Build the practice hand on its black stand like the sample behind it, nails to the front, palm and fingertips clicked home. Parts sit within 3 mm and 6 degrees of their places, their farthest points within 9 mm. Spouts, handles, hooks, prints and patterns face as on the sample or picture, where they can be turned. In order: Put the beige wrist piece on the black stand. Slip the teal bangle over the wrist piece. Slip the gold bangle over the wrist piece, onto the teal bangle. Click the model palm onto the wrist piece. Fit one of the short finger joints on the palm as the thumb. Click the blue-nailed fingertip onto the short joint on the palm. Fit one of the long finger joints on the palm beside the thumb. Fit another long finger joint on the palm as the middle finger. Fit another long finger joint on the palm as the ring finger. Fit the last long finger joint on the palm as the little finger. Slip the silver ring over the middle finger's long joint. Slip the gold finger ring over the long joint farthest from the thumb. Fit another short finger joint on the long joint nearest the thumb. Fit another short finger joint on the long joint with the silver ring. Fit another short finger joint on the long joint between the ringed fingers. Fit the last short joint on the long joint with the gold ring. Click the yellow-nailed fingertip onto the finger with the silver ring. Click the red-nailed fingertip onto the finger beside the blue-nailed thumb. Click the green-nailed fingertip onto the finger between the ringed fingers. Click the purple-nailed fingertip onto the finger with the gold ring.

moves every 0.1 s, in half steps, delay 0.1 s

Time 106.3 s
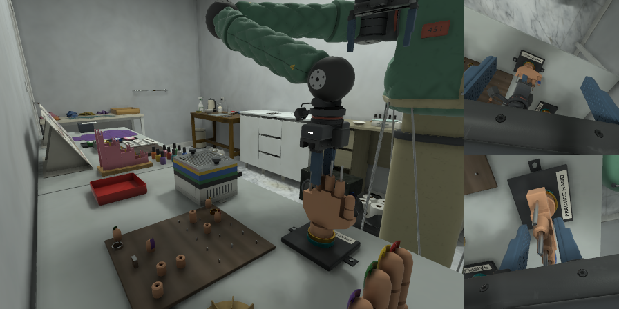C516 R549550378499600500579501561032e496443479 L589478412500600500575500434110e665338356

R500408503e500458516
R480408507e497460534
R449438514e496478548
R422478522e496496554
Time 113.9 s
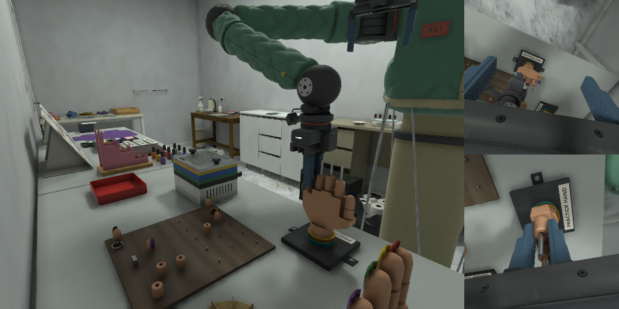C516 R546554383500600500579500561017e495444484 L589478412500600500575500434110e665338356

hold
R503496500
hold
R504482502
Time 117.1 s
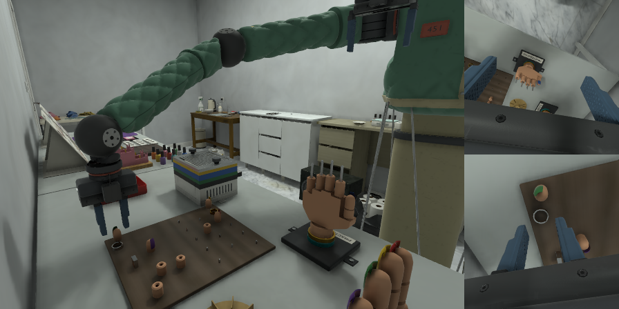C516 R432578373500600500579500561036e500467467 L589478412500600500575500434110e665338356

hold
hold
R505518496
R505540496
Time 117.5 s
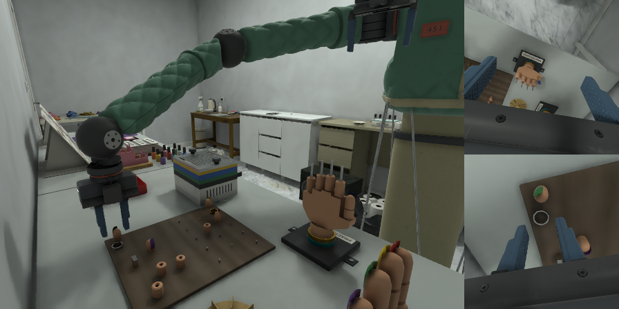C516 R432578373500600500579500561036e500467466 L589478412500600500575500434110e665338356

R507548499
R504532502
R504516502
hold
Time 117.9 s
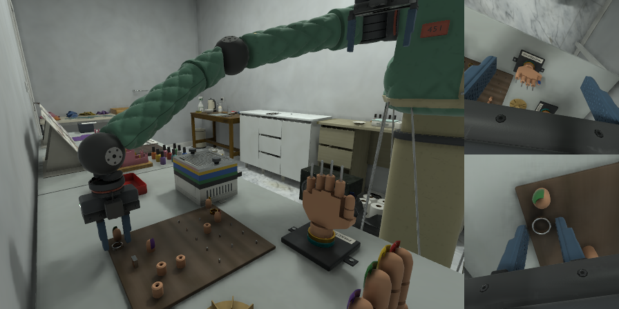C516 R432587372500600500579500561036e502473463 L589478412500600500575500434110e665338356

hold
R504494502
R503496500500500500464
R503496500
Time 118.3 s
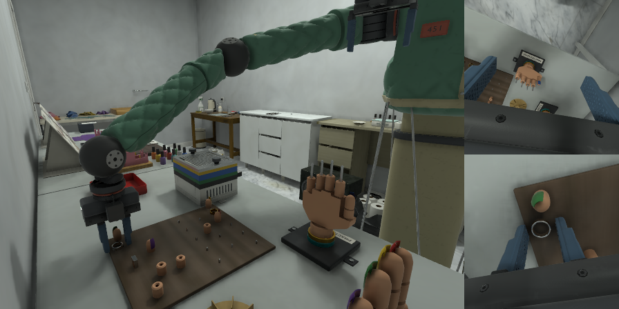C516 R432588372500600500579500561036e503474463 L589478412500600500575500434110e665338356

hold
hold
R504490502
R508472501
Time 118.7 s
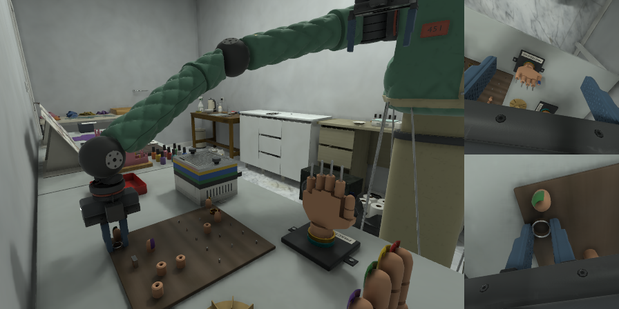C516 R432588372500600500579500561023e503474462 L589478412500600500575500434110e665338356

R517450501e497478497
R544434502
R572430502
R595438501
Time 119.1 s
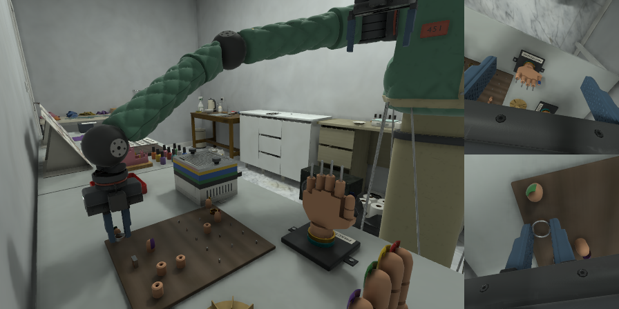C516 R436580372499600500579500561022e500466468 L589478412500600500575500434110e665338356

R605448500
R608454500e494470526
R608454500e494470518
R608454500e496474514
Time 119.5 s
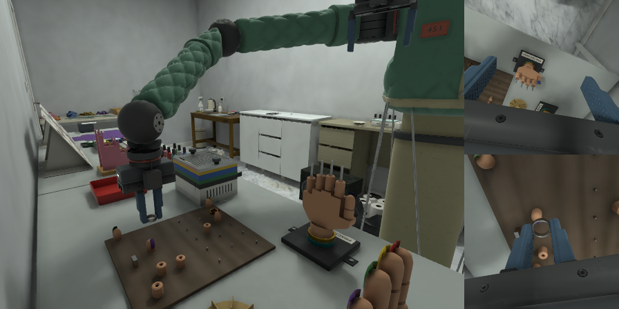C516 R456569372499600500579501561022e496456480 L589478412500600500575500434110e665338356

R609454502e498474513
R608454500e498478504
R608454500e500478506
R609456502e500486503 Le484508493
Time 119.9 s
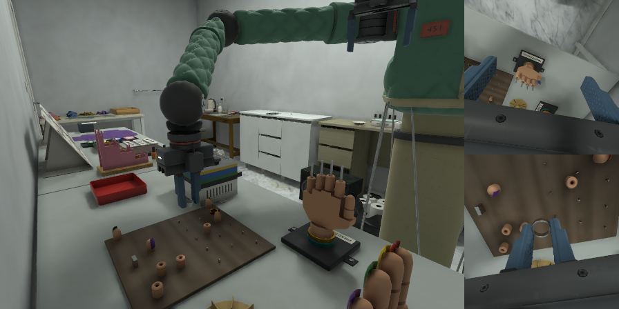C516 R478560373499600500579501561022e495447485 L589478412500600500575500434110e665338356

R608452500e499484498
R606456501e500488494
R608454500e502484490 Le488512492
R609452499e501482489
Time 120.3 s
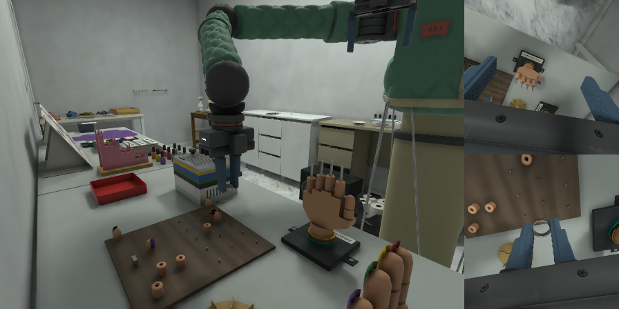C516 R500551373499600500579501561022e495442488 L589478412500600500575500434110e665338356

R609456502e503484482 Le491518489
R606454501e503484476
R608454500e504486473
R607452499e504484471
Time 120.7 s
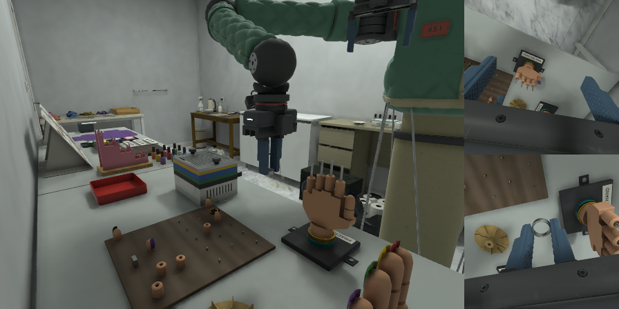C516 R522542373499600500579501561022e495437486 L589478412500600500575500434110e665338356

R608454500e504486468
R606458501499500498500e506488466
R595464501e507488462
R569490501
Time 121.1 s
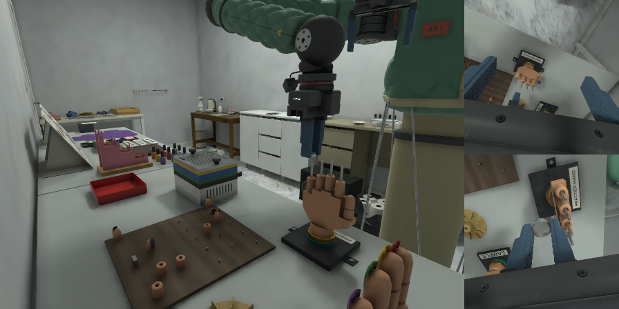C516 R544533373500600499579501561022e496433481 L589478412500600500575500434110e665338356

R540514500
R514520501
R504508502
hold
